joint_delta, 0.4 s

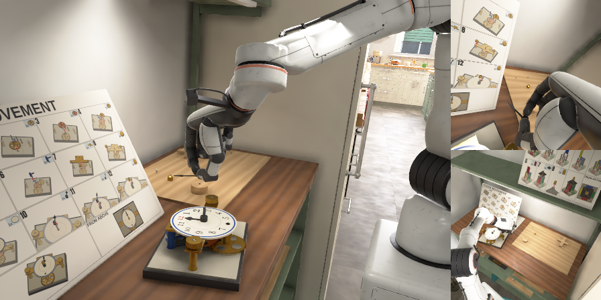R joints -43 4 109 -68 75 81, 551 262 99, 9 -2 -100, 80 -60 9, 0, tips 25 50 154, 26 79 157, 9 63 91, -15 59 82, -31 58 74. Torso joints 392. Camera 185 929 390, 40 -87 -29, -90 -44 7

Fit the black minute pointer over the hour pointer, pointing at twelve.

R378599350469767550500t500504499i501496498m500500500r500500500l501500500
